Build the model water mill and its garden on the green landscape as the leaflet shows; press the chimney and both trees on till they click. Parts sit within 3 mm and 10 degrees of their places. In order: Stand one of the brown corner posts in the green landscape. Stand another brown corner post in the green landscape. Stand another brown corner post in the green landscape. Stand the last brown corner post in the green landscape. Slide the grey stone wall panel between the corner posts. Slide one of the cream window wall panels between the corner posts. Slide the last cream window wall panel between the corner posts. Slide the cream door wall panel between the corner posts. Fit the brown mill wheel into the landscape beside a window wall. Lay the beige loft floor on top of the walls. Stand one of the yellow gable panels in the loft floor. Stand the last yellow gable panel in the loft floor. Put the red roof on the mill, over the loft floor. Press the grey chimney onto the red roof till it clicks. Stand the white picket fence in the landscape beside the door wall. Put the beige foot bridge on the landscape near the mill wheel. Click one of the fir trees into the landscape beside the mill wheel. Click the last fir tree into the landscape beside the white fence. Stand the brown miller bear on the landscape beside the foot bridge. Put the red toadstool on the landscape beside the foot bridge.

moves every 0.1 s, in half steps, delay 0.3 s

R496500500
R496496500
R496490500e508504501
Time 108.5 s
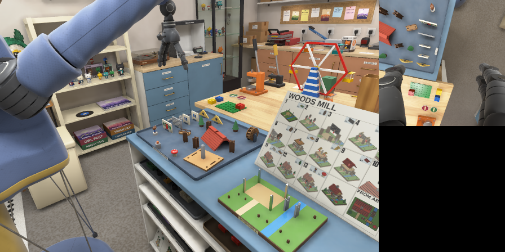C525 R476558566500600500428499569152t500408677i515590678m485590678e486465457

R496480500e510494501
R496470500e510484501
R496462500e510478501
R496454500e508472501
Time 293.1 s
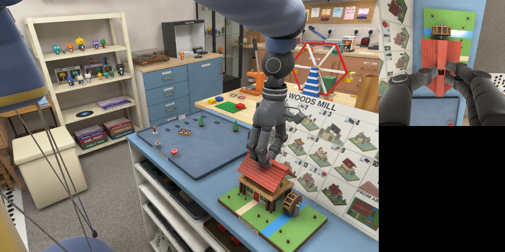C525 R550596395497600496418495443012t500481676i515515678m485515678e484474320

R496508502
R496510500
R496510500
R496510500
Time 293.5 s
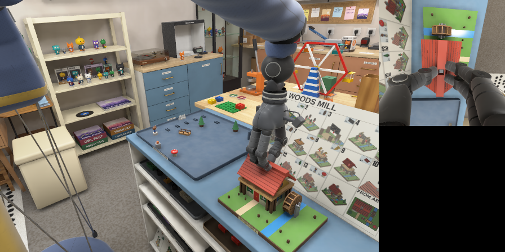C525 R550598395497600496418496442012t500481676i515515678m485515678e484474320

R496510502
R496508500
R496504500
R496498500
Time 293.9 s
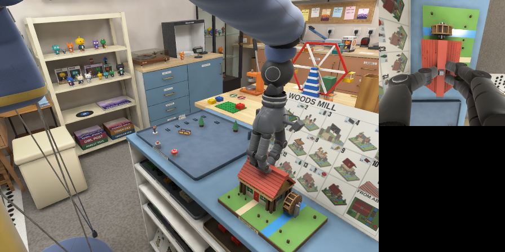C525 R550601395497600496418495442012t500481676i515515678m485516678e485474321

hold
R496498500
hold
hold
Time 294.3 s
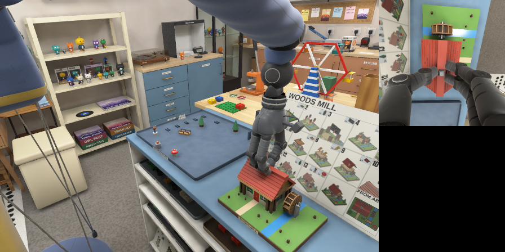C525 R550602395497600497418496442012t500481676i515515678m485516678e485474321

hold
Rt500510496i500491497m500492497
Rt500501500i500499500m500499500
Rt500499500i500501500m500501500
Rt500498500i500503500m500503500
Rt500497500i500504500m500504500
Rt500494500i500508500m500507500
Rt500494500
Rt500498500
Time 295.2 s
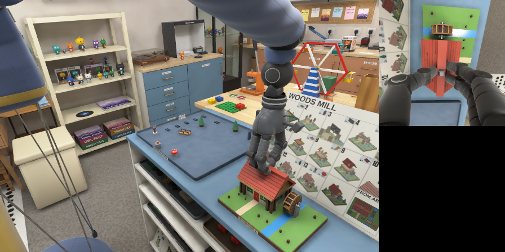C525 R551602395497600497418496443017t500478676i515518679m485518678e485474321

hold
Ri500500499
R496488502
R496466502
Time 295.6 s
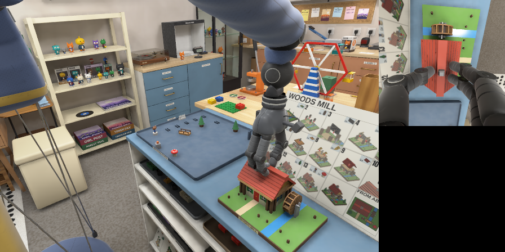C525 R551602395497600497418496443028t500474676i515525679m485524678e485474321

R481454513
R453462539
R430480562
R421492575500498500500
R417500577
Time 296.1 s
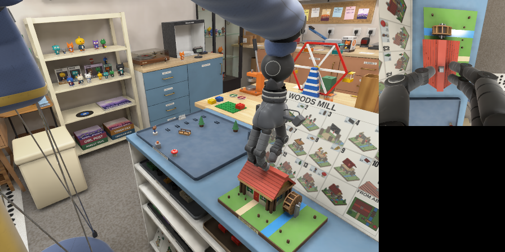C525 R550596395497600497418496443028t500474676i515524678m485524678e483474319

R417502577
R415502575502498502500
R417500575502498500500e535492544
R415502573502498500500e537490549
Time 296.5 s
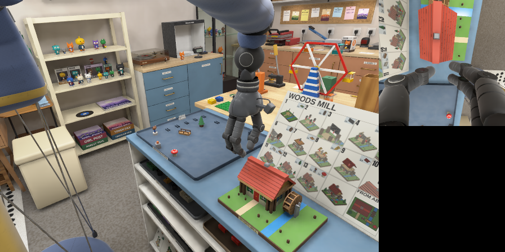C525 R535594410498600497419497442028t500474676i515524678m485524678e486473322

R415500577e540490557
R417502577502498502500
R417502575502498500500
R417502575502498500500
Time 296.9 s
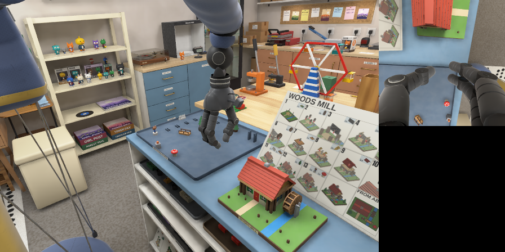C525 R518594425499600497419497441028t500474676i515524678m485524678e491471330

R417502575
R417500577502498500500
R415500577502496500500
R417502575
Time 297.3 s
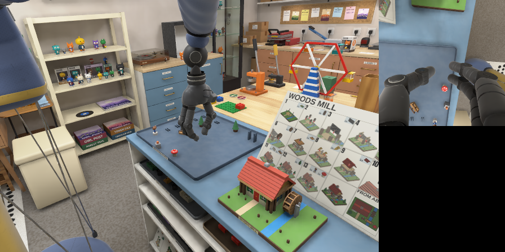C525 R501595441499600498420498440028t500474676i515524678m485525678e499470343

R417502575
R417502575502498500500e533478610
R417504577e530476618
R419508577e523498612
